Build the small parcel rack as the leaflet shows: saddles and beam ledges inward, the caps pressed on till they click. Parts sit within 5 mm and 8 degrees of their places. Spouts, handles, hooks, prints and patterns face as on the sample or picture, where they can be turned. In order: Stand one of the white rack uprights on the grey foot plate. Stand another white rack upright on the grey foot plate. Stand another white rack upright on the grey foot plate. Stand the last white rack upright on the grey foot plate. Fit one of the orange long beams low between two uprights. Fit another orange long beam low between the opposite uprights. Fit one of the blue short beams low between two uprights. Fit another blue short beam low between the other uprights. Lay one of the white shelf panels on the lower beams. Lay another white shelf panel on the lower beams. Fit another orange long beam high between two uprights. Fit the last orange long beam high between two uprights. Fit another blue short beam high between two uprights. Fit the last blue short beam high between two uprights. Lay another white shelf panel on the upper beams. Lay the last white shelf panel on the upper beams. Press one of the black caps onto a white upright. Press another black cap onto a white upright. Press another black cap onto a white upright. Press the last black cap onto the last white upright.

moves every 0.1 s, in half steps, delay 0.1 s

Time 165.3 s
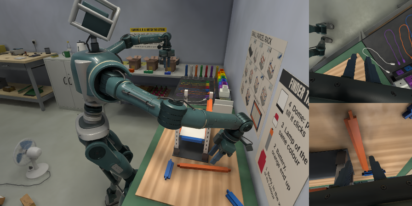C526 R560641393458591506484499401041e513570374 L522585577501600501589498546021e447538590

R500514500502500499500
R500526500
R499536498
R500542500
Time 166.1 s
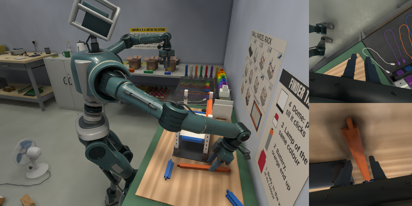C526 R560652392458591506484500401041e515575377 L522585577501600501589498546021e447538590

R500508500
hold
hold
R500500500500498500460
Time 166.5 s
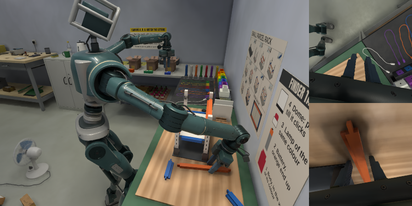C526 R560655392458591506484500401041e515576377 L522585577501600501589498546021e447538590

hold
R500500500500500500500
hold
hold
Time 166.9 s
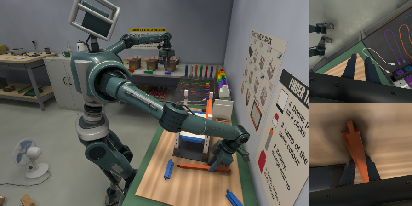C526 R560655392458591506485500401026e515576378 L522585577501600501589498546021e447538590

hold
R500498500
hold
R500494500
R500486500
R500478500
R500474500
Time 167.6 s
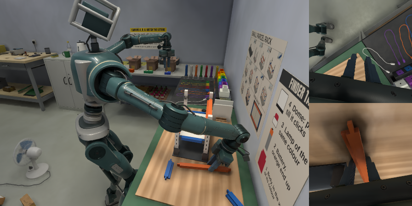C526 R560653392458591506485500401026e515575377 L522585577501600501589498546021e447538590

R500472500
R500476500
R502484499
hold
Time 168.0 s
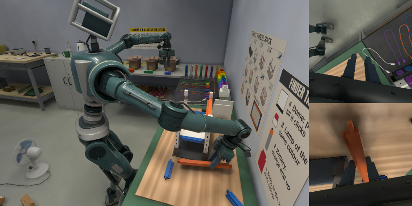C526 R560648392459591506485500401026e514573375 L522585577501600501589498546021e447538590

R500498500
hold
hold
R492486497500504500500
R484468492500510500500
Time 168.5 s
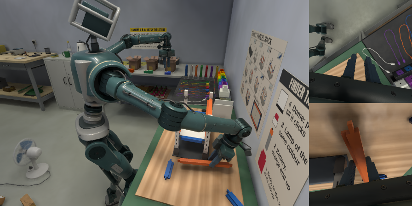C526 R559646392459591507484500401026e513572374 L522585577501600501589498546021e447538590

R470442484500520500500
R459422480500526500500
R452412479501530502500
R448408480501532502500
